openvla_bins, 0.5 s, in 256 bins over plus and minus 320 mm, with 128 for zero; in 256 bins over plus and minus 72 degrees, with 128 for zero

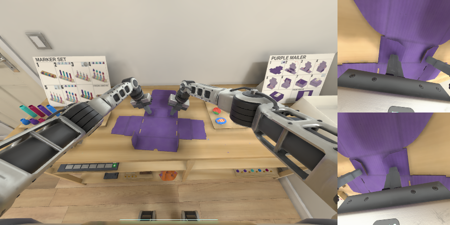R 21 2 691, -34 60 72, 94 28 21, 0. L -120 -5 698, 34 64 69, 94 -17 -30, 0. Base. Head 0 49. Camera 1342, 0 -66 -75

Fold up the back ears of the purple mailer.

150 118 112 126 144 114 35 106 116 114 129 112 142 35 128 128 128 128 128
